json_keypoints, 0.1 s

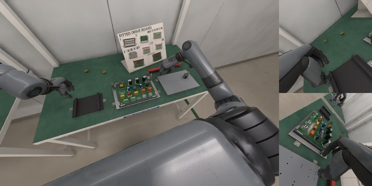R 523 -382 89, 19 -2 -98, 23 97 3, 23, tips 17 19 123, 26 74 125, 6 44 75, -13 40 67. L 527 229 150, 1 0 -100, -100 6 -1, 35, tips 17 -21 124, 26 -72 125, 6 -72 125, -13 -40 66. Base. Head -21 56. Camera 116 -26 578, 52 -20 -83, -36 -93 0
{"right": {"points": [500.3, -379.4, 206.3, 518.1, -402.5, 87.9, 528.2, -360.6, 89.1], "thumb": [16.9, 19.0, 123.5], "index": [26.0, 73.9, 124.7], "middle": [5.6, 43.5, 75.1], "ring": [-13.1, 40.5, 66.7]}, "left": {"points": [526.5, 229.5, 269.6, 499.9, 231.0, 149.4, 554.3, 227.8, 149.7], "thumb": [16.6, -21.1, 123.6], "index": [25.8, -72.1, 124.8], "middle": [5.6, -72.2, 124.8], "ring": [-13.1, -40.3, 66.3]}, "base": [0.0, 0.0, 0.000], "head": [-0.371, 0.981]}

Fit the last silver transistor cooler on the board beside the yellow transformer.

{"right": {"points": [491.7, -432.7, 206.1, 508.8, -455.7, 87.6, 519.0, -413.8, 88.7], "thumb": [17.0, 19.1, 123.5], "index": [25.7, 74.0, 124.7], "middle": [5.6, 44.0, 74.8], "ring": [-13.2, 40.6, 66.8]}, "left": {"points": [526.6, 229.4, 269.5, 500.0, 231.0, 149.4, 554.4, 227.8, 149.7], "thumb": [16.7, -21.7, 123.6], "index": [26.2, -71.6, 124.8], "middle": [5.6, -71.4, 124.7], "ring": [-13.2, -40.3, 66.4]}, "base": [0.0, -0.1, 0.000], "head": [-0.370, 0.981]}
